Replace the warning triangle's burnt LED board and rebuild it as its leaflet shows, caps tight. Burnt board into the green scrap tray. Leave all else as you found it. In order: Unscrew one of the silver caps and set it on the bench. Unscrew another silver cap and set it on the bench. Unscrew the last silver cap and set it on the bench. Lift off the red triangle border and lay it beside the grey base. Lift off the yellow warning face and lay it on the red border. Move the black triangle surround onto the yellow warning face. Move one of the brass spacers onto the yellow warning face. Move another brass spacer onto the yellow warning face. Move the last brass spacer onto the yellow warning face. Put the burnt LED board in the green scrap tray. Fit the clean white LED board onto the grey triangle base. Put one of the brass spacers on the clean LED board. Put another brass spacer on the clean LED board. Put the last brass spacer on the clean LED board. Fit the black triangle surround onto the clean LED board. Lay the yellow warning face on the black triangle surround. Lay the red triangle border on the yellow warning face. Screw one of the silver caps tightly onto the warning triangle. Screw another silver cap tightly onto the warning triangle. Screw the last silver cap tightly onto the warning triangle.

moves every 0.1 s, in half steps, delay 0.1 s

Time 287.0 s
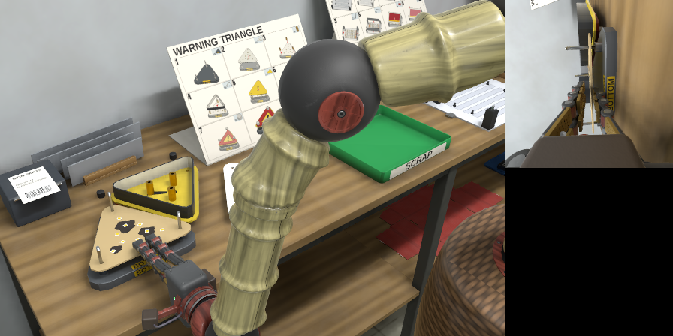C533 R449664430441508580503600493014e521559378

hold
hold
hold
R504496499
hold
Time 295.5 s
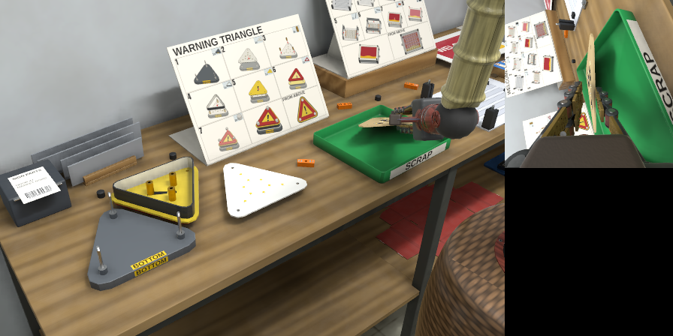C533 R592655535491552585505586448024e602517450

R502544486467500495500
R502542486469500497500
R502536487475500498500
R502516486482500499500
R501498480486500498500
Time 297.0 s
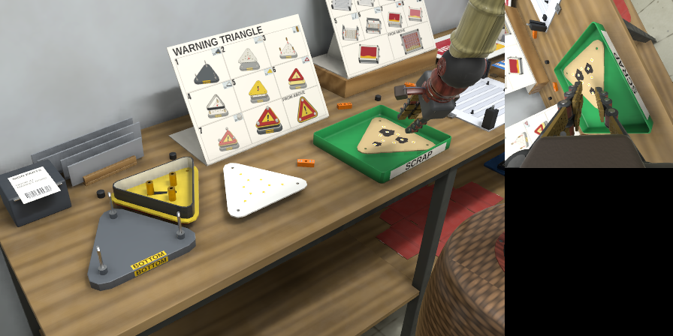C533 R593648524494576564508565424024e604501436

hold
hold
R502496498
hold
R502496498
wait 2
R497482494500500500490
R488470488502498500500
R467470473506494499500
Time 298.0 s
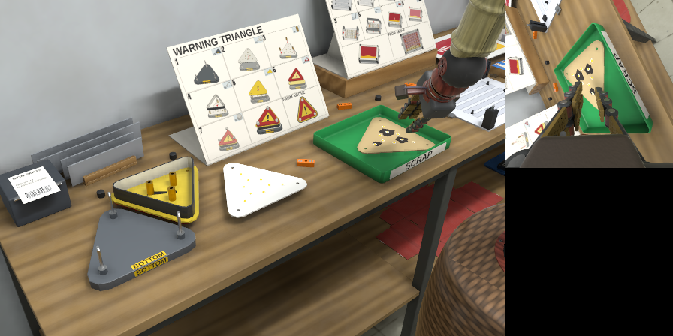C533 R592646524494576564508565424024e604499433

R444482457510490498500
R424492444512486498500
R412496436514484500500
R407498431516482501500
R405496429517480503500
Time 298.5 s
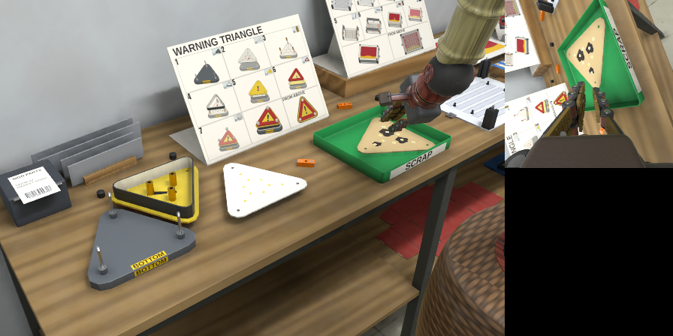C533 R575643511488570571516572432014e596498425

R405496429515480504500
R405496431515480506500
R407498431515480508500
R407498431514478508500
R405498431514478510500
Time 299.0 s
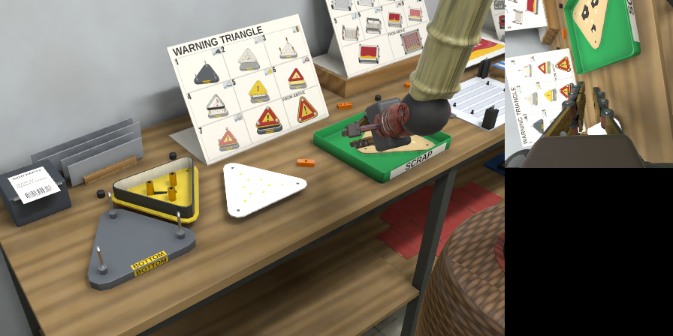C533 R550643493474558577524581447014e583502419

R405498431512478512500
R405498429512478512500
R405500431512478512500
R412516436512478512500
R423536442510480510500
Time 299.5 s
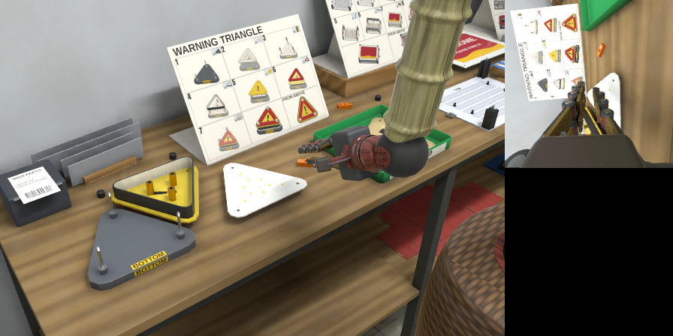C533 R524643475455546577525589461014e569510412

R446562458505486507500
R470578477503490506500
R490570491
R499548496
R502522498
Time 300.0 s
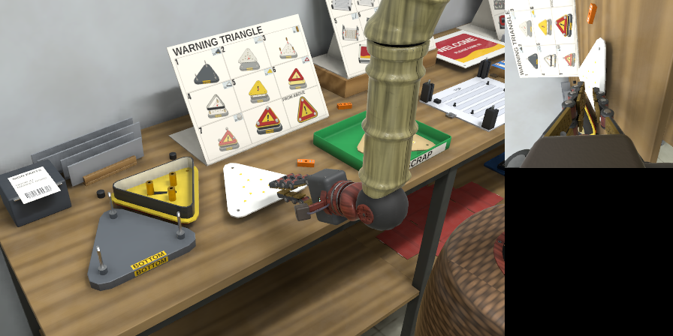C533 R514658468447541575524591468014e556526414

Re463512522
R504498499
hold
R502498502
R502504502503500504500
